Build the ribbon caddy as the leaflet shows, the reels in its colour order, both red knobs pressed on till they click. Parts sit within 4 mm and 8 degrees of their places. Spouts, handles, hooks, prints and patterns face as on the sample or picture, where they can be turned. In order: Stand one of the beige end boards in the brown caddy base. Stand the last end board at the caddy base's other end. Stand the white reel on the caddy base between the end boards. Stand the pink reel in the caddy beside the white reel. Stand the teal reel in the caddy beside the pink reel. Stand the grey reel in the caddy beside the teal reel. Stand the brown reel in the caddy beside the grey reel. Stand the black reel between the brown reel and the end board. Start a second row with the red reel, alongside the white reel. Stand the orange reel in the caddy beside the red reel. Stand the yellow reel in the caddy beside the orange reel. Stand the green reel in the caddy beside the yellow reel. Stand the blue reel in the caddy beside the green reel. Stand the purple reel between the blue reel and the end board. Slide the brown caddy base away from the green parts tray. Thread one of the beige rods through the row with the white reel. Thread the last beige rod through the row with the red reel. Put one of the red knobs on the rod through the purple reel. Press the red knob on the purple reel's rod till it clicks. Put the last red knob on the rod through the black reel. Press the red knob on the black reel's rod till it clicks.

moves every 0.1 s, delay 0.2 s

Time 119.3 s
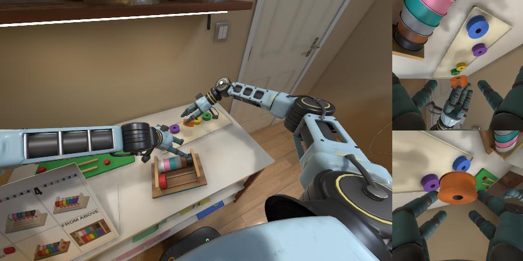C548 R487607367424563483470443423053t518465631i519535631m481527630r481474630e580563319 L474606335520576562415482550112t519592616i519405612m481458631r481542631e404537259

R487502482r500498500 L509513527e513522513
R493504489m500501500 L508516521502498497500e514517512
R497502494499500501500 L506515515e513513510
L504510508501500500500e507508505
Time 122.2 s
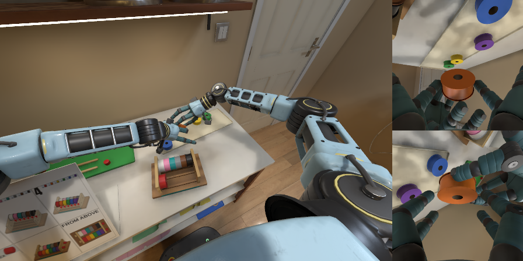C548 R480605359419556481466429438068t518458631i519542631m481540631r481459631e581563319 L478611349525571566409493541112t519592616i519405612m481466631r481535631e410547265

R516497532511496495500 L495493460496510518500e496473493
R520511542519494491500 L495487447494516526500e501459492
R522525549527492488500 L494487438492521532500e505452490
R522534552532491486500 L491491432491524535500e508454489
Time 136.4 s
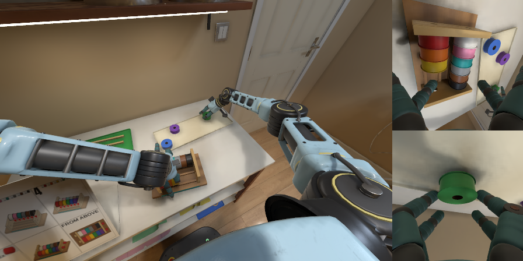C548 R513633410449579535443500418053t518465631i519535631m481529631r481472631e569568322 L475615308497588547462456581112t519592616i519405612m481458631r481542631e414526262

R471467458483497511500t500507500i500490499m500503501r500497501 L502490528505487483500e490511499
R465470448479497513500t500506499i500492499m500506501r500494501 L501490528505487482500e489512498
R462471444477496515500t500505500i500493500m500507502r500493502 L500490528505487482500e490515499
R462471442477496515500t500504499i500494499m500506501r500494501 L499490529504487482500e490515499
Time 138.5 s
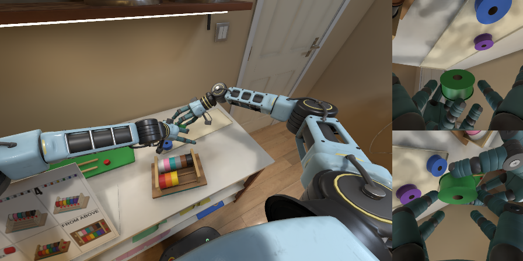C548 R480605359419556481466429438054t518465631i519535631m481529631r481471631e581563318 L478611349525570567409493541112t519592616i519405612m481458631r481542631e410547265

R500500499m500500499
Rm500501500r500499500
Ri500496499
hold
Rt500502500
hold
Ri500496500 Lm500507500r500493500
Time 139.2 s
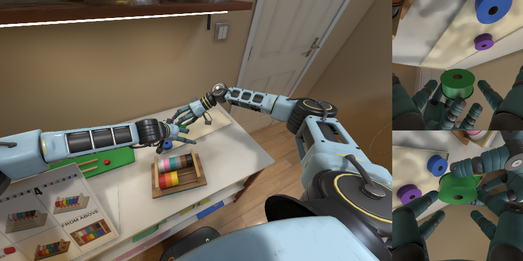C548 R480605359419556481466429438054t518465631i519535631m481530631r481471631e581563318 L478611349525570567409493541112t519592616i519405612m481458631r481542631e410547265

Rt500503500m500499500
Rt500504500i500495500r500501500 Lm500507500r500493500
Rm500498500 Lm500506500r500493500
Rm500499500 Lm500506500r500494500
Lm500507499r500493499
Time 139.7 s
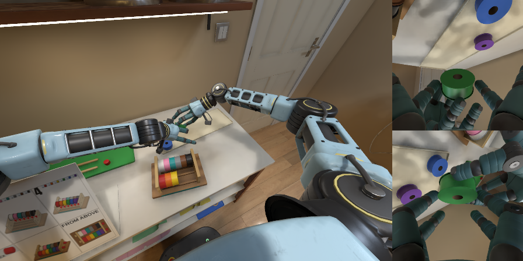C548 R480605359419556481466429438054t518465631i519535631m481529631r481471631e581563318 L478611349525570567409493541112t519592616i519405612m481464631r481536631e410547265

Rt500503500m500501500
Ri500496500r500499500
hold
Rt500502499
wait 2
Rt500501500i500498500
Rt500500501i500501500
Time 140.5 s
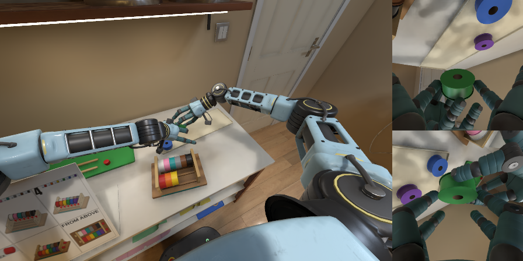C548 R480605359419556481466429438054t518465631i519536631m481529631r481471631e581563318 L478611349525570567409493541112t519592616i519405612m481466631r481535631e410547265

Rt500498501i500502500m500502500r500498500
Rt500496500i500505500m500505500r500495500
Rt500492500i500508500m500512500r500488500
Rt500495499i500505499
Ri500502500
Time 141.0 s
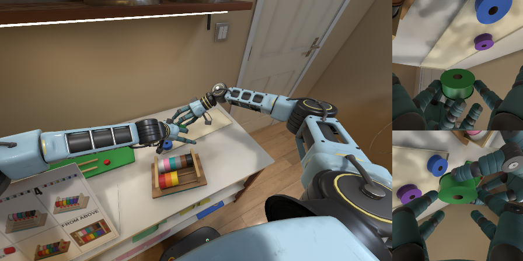C548 R480605359419556481466429438058t518463632i519537632m481530631r481469631e581563318 L478611349525570567409493541112t519592616i519405612m481466631r481535631e410547265

hold
R501495502 L498501494500501502500
R504489508501500500500 L496504486500502504500e496495497
R500489509506497498500 L497502473499505510500e498486497
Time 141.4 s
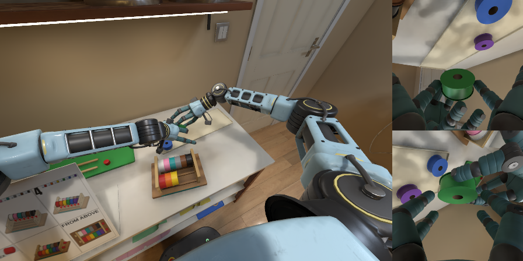C548 R480605359419556481466429438067t518458631i519542631m481540631r481459631e581563318 L478611349525570567409493541112t519592616i519405612m481466631r481535631e410547265

R490498505515491496500 L500496460497510519500
R476512497524485494500 L504491448495515528500
R465526488530480492500 L506489440494520534500e516456498
R459533482533479491500 L506493435492524536500e522456498
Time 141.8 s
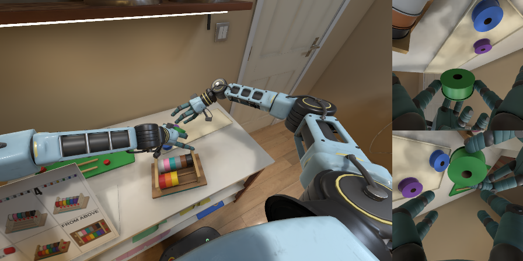C548 R480603362421558482467434432067t518458631i519542631m481541631r481459631e579562319 L478612342521574564413484546112t519592616i519405612m481466631r481535631e409543264

R458535479534479491500 L505497434490525536500e526461499
R461533480532481492500 L504502439489525533500e529471501
R467529483527483493500 L504504447489522529500
R474523486521486495500 L503506458490518523500
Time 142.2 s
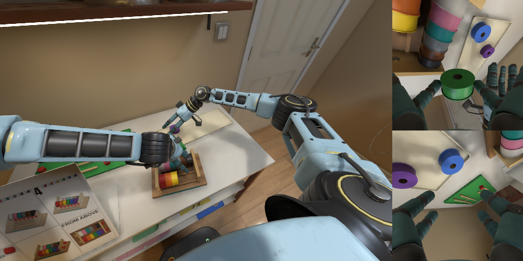C548 R469612358430570486480462409067t518458631i519542632m481541631r481459631e569563323 L479609323506582556436460566112t519592616i519405612m481466631r481535631e415528263

R481516489516490496500 L503505469492514517500
R487510492511494498500 L502503480495509511500
L501501489
hold
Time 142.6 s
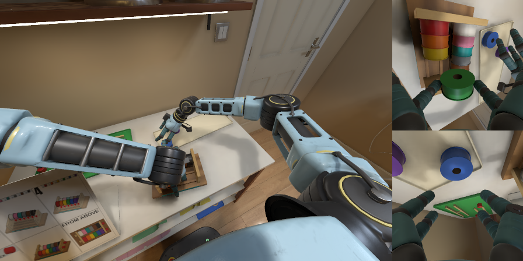C548 R458623353437578497500495400067t518458631i519542632m481541631r481459631e561563325 L481611305490588546472454584112t519592616i519405612m481466631r481535631e423522264

hold
hold
R500506499 L500510498500501500500
R500512499 L500520498500501499500
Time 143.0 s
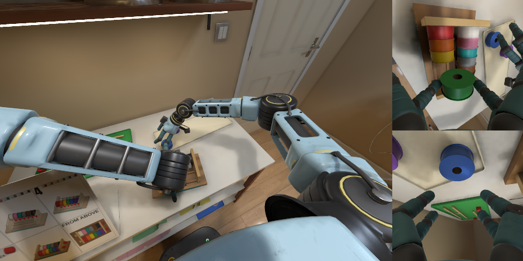C548 R456624352438578499502500400067t518458631i519542632m481541631r481459631e560563325 L481611303487589544477454586112t519592616i519405612m481466631r481535631e425522264

R500517499500500499500 L500532498
R500517500 L500538499e510520512
R500517499 L500538499
R501516499 L500532498500501500500
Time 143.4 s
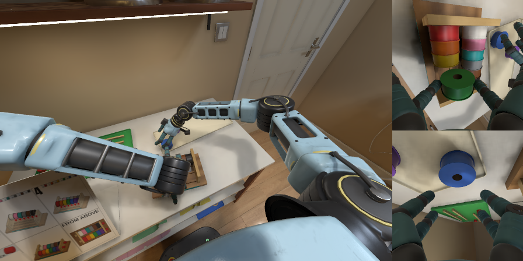C548 R456629352438579499502500400067t518458631i519542632m481541631r481459631e559565325 L481619303488589544478455586112t519592616i519405612m481466631r481535631e426525266

R501514499 L498522498
R500512498500500500500 L496513497
R499508498 L495507497
L496504498
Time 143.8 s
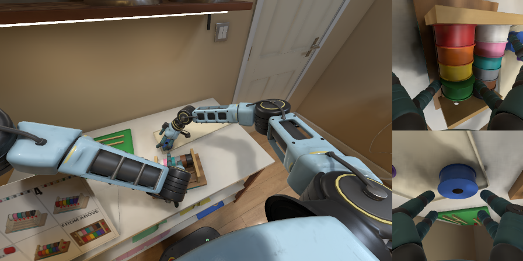C548 R456634352439579499502500400067t518458631i519542632m481541631r481459631e558567324 L481630302489589544479455587112t519592616i519405612m481466631r481535631e429532270

R500500499
hold
R500499499
hold
hold
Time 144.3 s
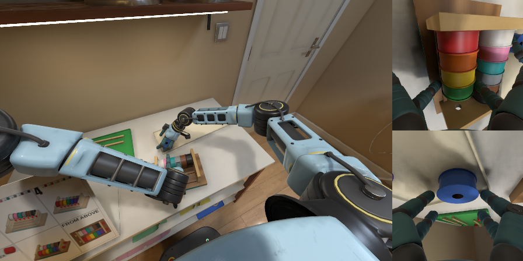C548 R456636352439579499502500400067t518458631i519542632m481541631r481459631e557569324 L480631302489589544479455587112t519592616i519405612m481466631r481535631e428533270

Lm500493500r500507500
hold
Lm500493500r500507500
Lm500494500r500505500
Lm500497500r500501500
Lm500499500
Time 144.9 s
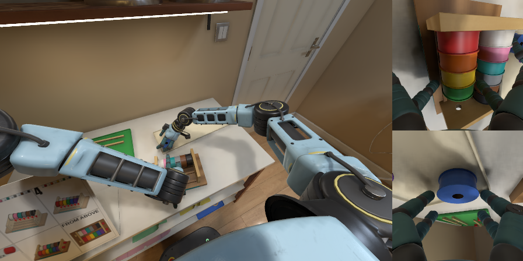C548 R456636352439579499502500400067t518458631i519542632m481541631r481459631e557569324 L480631302489589544479455587112t519592616i519405612m481461631r481541631e428533270

hold
Lr500499500
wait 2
Rt500505500i500491499m500495500r500505500 L499489498
L499478499
Rt500505500i500496499m500495500r500505500 L498465500500499499500e490479489
Rt500505500i500496500m500495500r500505500 L495459501500498498500e485476485
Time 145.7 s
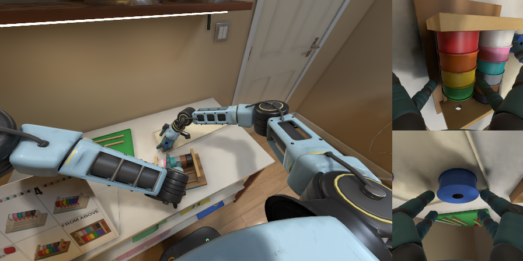C548 R456636352439579499502500400065t518459631i519541631m481541631r481459631e557569324 L480631302489589544479455587112t519592616i519405612m481458631r481542631e428532270

Rt500502500m500498500r500502500 L484461507501494493500e471479479
R500498498t500506499i500490499m500491499r500509499 L473467512501490488500
R499490499t500509499i500484498m500486498r500514498 L464474517502487484500
R499480499499501500500t500511498i500481496m500484497r500516497 L461477520502485482500
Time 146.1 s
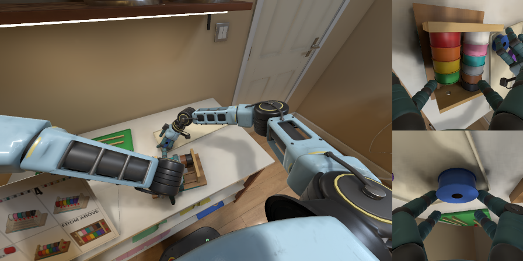C548 R456636352438579499502500400054t518464631i519535631m481535631r481465631e557569324 L478618303490589544475455586112t519592616i519405612m481458631r481542631e422525265

R501469500497502501500 L461479521502484481500
R504461501493505502500t500511499i500484497m500494499r500506499e508484502 L463478523503484481500
R507455502485511504500t500509499i500487498m500502501r500499501e512484501 L466477524504483480500
R510451504477517506500t500507500i500490499m500506502r500494502 L470477526504483479500
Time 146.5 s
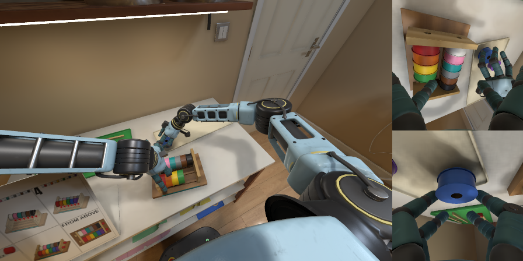C548 R457630352438579498501499400051t518465630i519532631m481521629r481479629e559566324 L465609310501589545452461579112t519592616i519405612m481458631r481542631e405524254

R512448505471520507500t500506500i500492499m500507502r500493502 L477477527505483479500e478510478
R514446506468522508500t500505500i500493499m500507501r500493501 L485476528506484479500e485509485
R514445505467521509500t500504500i500493499m500505501r500494501 L496476529507484480500
R513447503468519509500i500494500m500504501 L506476530508485480500
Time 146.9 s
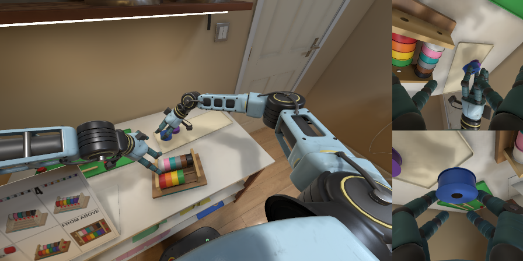C548 R459614354433574492484475404051t518465631i519533631m481524630r481476630e564561324 L455601319514585550429473565112t519592616i519405612m481458631r481542631e394528244

R510454500472515509500t500504500m500503501r500497501 L516481529508487483500
R506464498478512507500i500495499m500503500r500498500 L522487529508489486500
R501481494485508505500t500503500r500498500 L521499527506493490500
R498495491491505503500 L516510524504496494500e513512522
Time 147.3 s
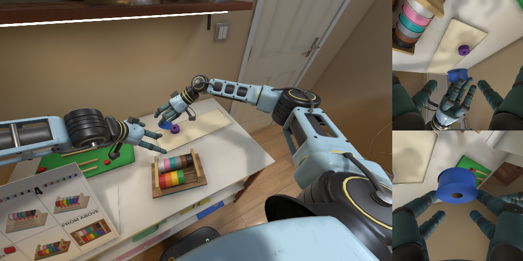C548 R463596355423562483468440426052t518465631i519534632m481529631r481471631e571558323 L455593330523576561413487548112t519592616i519405612m481458631r481542631e392530243

R497502492t500505499i500492499m500499499r500501499 L511515520e513510520
Rt500508499i500488499m500494499r500506499 L507515515
Rt500509499i500486498m500491499r500508499 L505510508
Rm500493499
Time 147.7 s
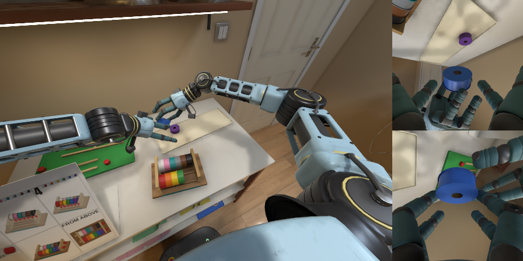C548 R463591353419556481465429438052t518465631i519534631m481530631r481470631e573558322 L461595339525571566409493542112t519592616i519405612m481458631r481542631e396534250

R500499498t500507499i500489498m500498500r500502500
Rt500505499i500491498m500503500r500497500
Ri500492499m500505501r500495501
Rt500504500i500493499m500505501r500495501 Lm500506500r500493500
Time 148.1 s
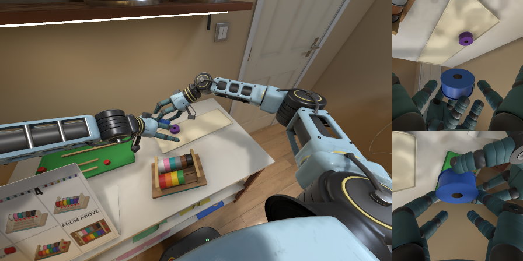C548 R463592353419556481466429438051t518466631i519533631m481523630r481477630e573559322 L462597342525570567409493542112t519592616i519405612m481458631r481542631e397536253

Rt500504500i500494500m500504501r500496501 Lm500507500
Rt500503500m500503500r500497500 Lm500507500r500493500
Ri500495500m500503500 Lm500506500r500494500
Rr500498500 Lm500505500r500494500
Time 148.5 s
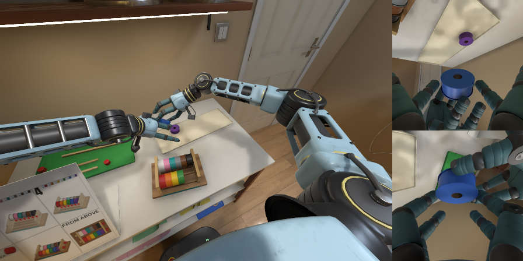C548 R463592353419556481466429438052t518465631i519534631m481528631r481471631e573559322 L462598342525570567409493542112t519592616i519405612m481463631r481537631e397536253

Rt500505500i500492499m500498500r500502500 Lm500505500r500493499
Rt500507499i500489498m500495499r500505499 Lm500506500
Rt500508499i500487498m500493499r500507499
Ri500488498m500495499r500505499
Rt500506499i500490498m500499500r500501500
Rt500505500i500492499m500503501r500497501
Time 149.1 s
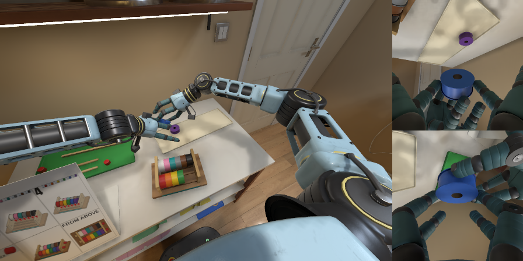C548 R463592352419556481466429438051t518466631i519533631m481527630r481473630e573559322 L462598342525570567409493542112t519592616i519405612m481465631r481534631e397536253

Rt500504500i500493499m500504501r500496501
Rm500504501r500495501
Rt500504499i500495499m500503500
Rt500503500i500496500r500498500
Rt500501500i500499500m500499500r500501500
Rt500499500i500501500m500499500r500501500
Rt500497500i500503500m500502500r500499500
Rt500495500i500505500m500505500r500496500
Rt500491500i500508500m500513500r500488500
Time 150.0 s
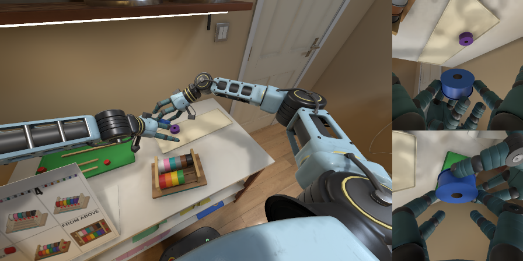C548 R463592352419556481466429438054t518464631i519535631m481528631r481471631e573559322 L462598342525570567409493542112t519592616i519405612m481465631r481534631e397536253

Rt500495500i500506500r500488500
Rt500499500
R500498499 L500501497
R503493505 L501506491500500503500
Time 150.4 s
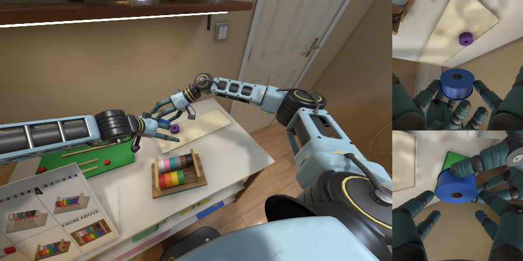C548 R463592353419556481466429438068t518457631i519541631m481539631r481462631e573559322 L462598342525570567409493542112t519592616i519405612m481465631r481534631e397536253

R506490512502499500500 L503512483500501506500
R508499523510495497500 L515516471499504515500
R507515531518490494500 L527518460498508524500e525486517
R504535535527486492500 L538519451496513532500e541476525
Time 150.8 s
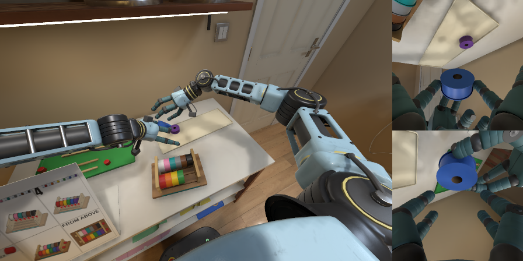C548 R464590355420556481466430437067t518458631i519542631m481541631r481459631e573558323 L463600338522571566410489542112t519592616i519405612m481465631r481534631e397536253

R501550535532484490500 L541519447494518536500e553473527
R499557534534483489500 L539517445490523537500e557475524
R498557532534483489500 L535514447488526535500e555479519
R498551527530485490500 L528510455487525530500e546485514
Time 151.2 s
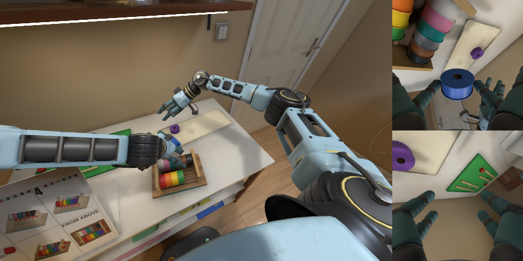C548 R465602368428568487474456414067t518458631i519542631m481541631r481459631e565559324 L475607322505580560428461557112t519592616i519405612m481465631r481534631e408530260

R498544522526488492500 L521507463487523524500e536490509
R498532517520491494500 L515505473489518517500
R499523511514494495500 L510503481492513511500
R499512506508497497500 L505501489495507506500
